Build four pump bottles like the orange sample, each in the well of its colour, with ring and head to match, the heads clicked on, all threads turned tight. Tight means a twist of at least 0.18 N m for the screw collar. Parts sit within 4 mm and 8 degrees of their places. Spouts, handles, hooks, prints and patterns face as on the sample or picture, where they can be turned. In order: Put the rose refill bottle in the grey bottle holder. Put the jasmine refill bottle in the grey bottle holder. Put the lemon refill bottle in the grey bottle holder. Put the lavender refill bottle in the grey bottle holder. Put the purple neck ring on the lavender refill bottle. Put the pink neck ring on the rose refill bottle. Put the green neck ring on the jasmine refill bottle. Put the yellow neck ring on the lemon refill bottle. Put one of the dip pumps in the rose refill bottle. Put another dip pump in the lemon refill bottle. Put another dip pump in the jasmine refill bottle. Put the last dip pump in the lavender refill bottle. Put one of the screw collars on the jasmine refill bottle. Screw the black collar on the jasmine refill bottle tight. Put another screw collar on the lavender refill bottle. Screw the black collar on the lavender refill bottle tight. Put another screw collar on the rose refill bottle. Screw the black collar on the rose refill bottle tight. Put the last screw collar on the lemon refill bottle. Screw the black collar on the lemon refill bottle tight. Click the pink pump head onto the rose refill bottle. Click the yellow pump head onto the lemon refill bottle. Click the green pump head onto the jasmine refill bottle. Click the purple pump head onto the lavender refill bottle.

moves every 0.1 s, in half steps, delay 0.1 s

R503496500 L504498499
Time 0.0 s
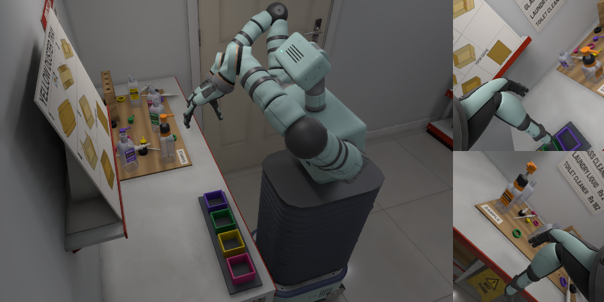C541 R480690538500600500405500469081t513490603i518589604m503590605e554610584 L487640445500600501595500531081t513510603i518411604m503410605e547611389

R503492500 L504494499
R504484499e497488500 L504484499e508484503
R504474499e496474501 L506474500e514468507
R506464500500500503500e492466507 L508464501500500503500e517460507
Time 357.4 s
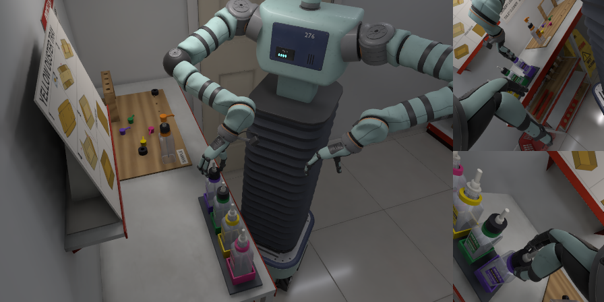C541 R495678431499600500416499446036t513515605i518564605m504563605e463621498 L578675429500600500600500504081t513510603i518411604m503410605e665596434

R497498503499410498500t500498500m500502500
R500498503499406498500
R500496503500406500500m500501500
R500498503502408499500
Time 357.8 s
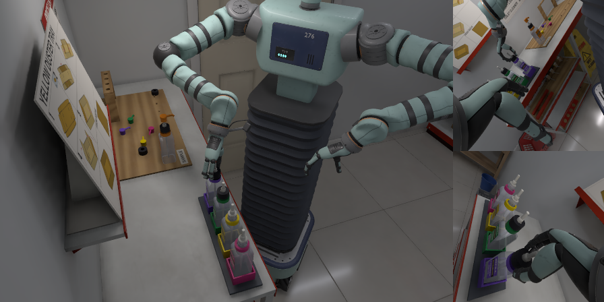C541 R495678431499600500467500406041t513512605i518566605m504565605e454619509 L577675430500600500600500504081t513510603i518411604m503410605e665596434

R500498503500414497500e480466520
R501496502500420497500
R500496500500426497500
R500496500499430498500
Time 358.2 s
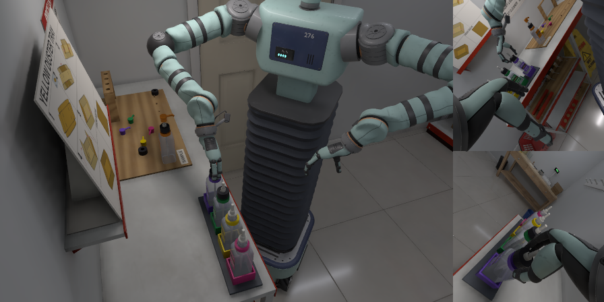C541 R495678432499600500533501405041t513512605i518566605m504566605e450613513 L577675429500600500600500504081t513510603i518411604m503410605e665596434

R498496501500426500500
R500496503500418500500
R503496503500416497500
R503496503500424497500
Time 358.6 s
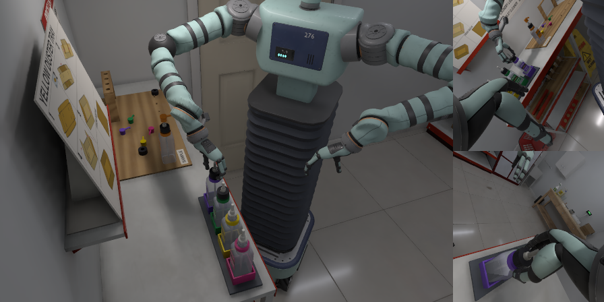C541 R494678431499600500579501439041t513512605i518566605m504566605e452616510 L577675429500600500600500504081t513510603i518411604m503410605e665596434

R503496503499446498500
hold
R500498503498496501500
hold
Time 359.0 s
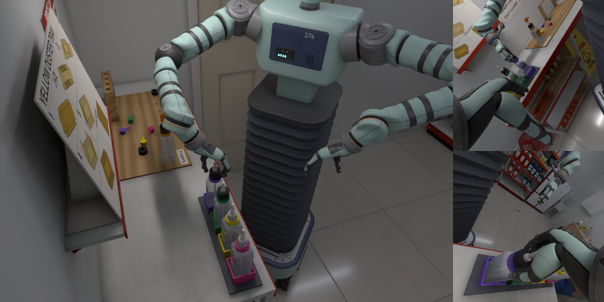C541 R495678431501600500597499474041t513512605i518566605m504566605e457620505 L577675429500600500600500503081t513510603i518411604m503410605e665596434

R498496504500500500500
R500496503
hold
hold
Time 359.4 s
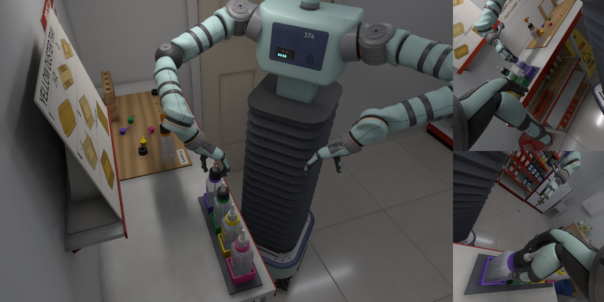C541 R495678432500600499597499475041t513512605i518566605m504566605e457620505 L577675430500600500600500504081t513510603i518411604m503410605e665596434

R501498502t500503500i500497500m500498500
Rt500505500i500495500m500496500
R503498503500502500500t500505500i500495500m500496500
R503498503500504500500t500505500i500495500m500496500
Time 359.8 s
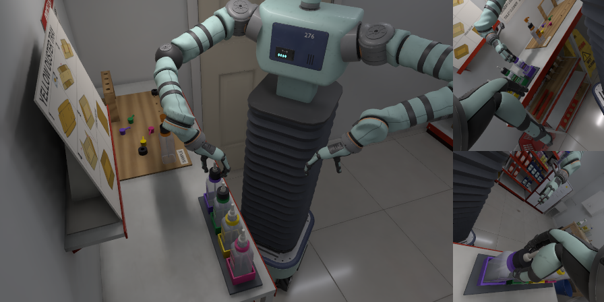C541 R495678431500600499597499475037t513514605i518563605m504564605e457620504 L577675429500600500600500504081t513510603i518411604m503410605e665596434

R501496502500504500500t500505500i500495500m500496500
R501496502500510500500t500499500i500499500m500496500
R500498503500532500500t500499500m500496501
R500498503500556500500t500502499i500498499m500501500
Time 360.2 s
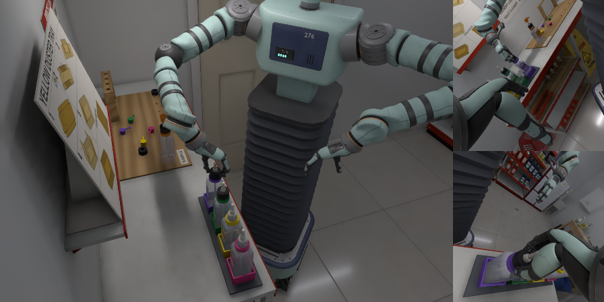C541 R495678431500600500595500470031t512517605i518560606m504560605e456620505 L577675429500600500600500504081t513510603i518411604m503410605e665596434

R497498503498574501500t502515497i500491498m500498499
R497498503498586501500t503527493i499484496m500495498
R500496503500582500500t504533488i499479493m500491496
R503496503499574498500t504530489i499478493m500491497
